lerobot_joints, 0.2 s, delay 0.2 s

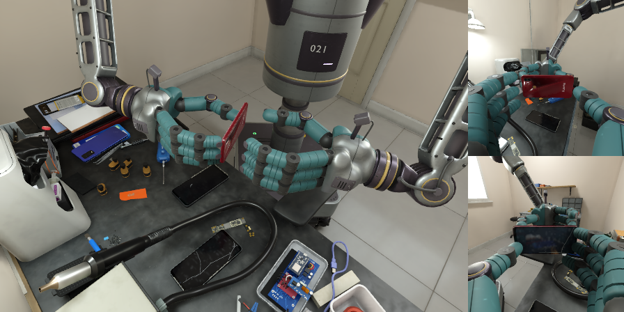R joints 67 68 23 84 37 74 -60, 600 -340 211, 36 93 -5, 93 -36 0, 116, tips 0 -70 232, 37 74 235, 0 74 235, -37 52 234. L joints 1 88 -2 64 -115 -87 122, 639 -244 235, -34 -94 4, -94 34 0, 127, tips 0 79 232, 37 -76 235, 0 -76 235, -37 -76 235. Torso joints 217. Camera 1115 -335 646, -71 4 -71, 1 100 5
{"right_j1.pos": 67.1, "right_j2.pos": 67.8, "right_j3.pos": 23.0, "right_j4.pos": 84.0, "right_j5.pos": 36.5, "right_j6.pos": 74.3, "right_j7.pos": -60.2, "right_grip.pos": 57, "right_thumb_x.pos": 0.0, "right_thumb_y.pos": -70.0, "right_thumb_z.pos": 231.8, "right_index_x.pos": 36.8, "right_index_y.pos": 74.2, "right_index_z.pos": 235.0, "right_middle_x.pos": 0.0, "right_middle_y.pos": 74.2, "right_middle_z.pos": 234.9, "right_ring_x.pos": -36.8, "right_ring_y.pos": 52.2, "right_ring_z.pos": 233.5, "left_j1.pos": 0.7, "left_j2.pos": 88.4, "left_j3.pos": -2.5, "left_j4.pos": 64.0, "left_j5.pos": -115.0, "left_j6.pos": -87.0, "left_j7.pos": 121.6, "left_grip.pos": 63, "left_thumb_x.pos": 0.0, "left_thumb_y.pos": 79.5, "left_thumb_z.pos": 231.7, "left_index_x.pos": 36.8, "left_index_y.pos": -76.2, "left_index_z.pos": 234.7, "left_middle_x.pos": 0.0, "left_middle_y.pos": -76.2, "left_middle_z.pos": 234.7, "left_ring_x.pos": -36.8, "left_ring_y.pos": -76.2, "left_ring_z.pos": 234.7, "t1.pos": 217.3}

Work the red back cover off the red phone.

{"right_j1.pos": 67.2, "right_j2.pos": 67.8, "right_j3.pos": 23.0, "right_j4.pos": 84.0, "right_j5.pos": 36.5, "right_j6.pos": 74.3, "right_j7.pos": -60.2, "right_grip.pos": 50, "right_thumb_x.pos": 0.0, "right_thumb_y.pos": -37.4, "right_thumb_z.pos": 227.0, "right_index_x.pos": 36.9, "right_index_y.pos": 52.2, "right_index_z.pos": 233.4, "right_middle_x.pos": 0.0, "right_middle_y.pos": 52.1, "right_middle_z.pos": 233.4, "right_ring_x.pos": -36.9, "right_ring_y.pos": 51.6, "right_ring_z.pos": 233.4, "left_j1.pos": -0.5, "left_j2.pos": 89.0, "left_j3.pos": -2.1, "left_j4.pos": 63.9, "left_j5.pos": -114.5, "left_j6.pos": -86.2, "left_j7.pos": 121.6, "left_grip.pos": 63, "left_thumb_x.pos": 0.0, "left_thumb_y.pos": 79.2, "left_thumb_z.pos": 231.4, "left_index_x.pos": 36.9, "left_index_y.pos": -76.3, "left_index_z.pos": 234.7, "left_middle_x.pos": 0.0, "left_middle_y.pos": -76.3, "left_middle_z.pos": 234.7, "left_ring_x.pos": -36.9, "left_ring_y.pos": -76.3, "left_ring_z.pos": 234.7, "t1.pos": 217.3}
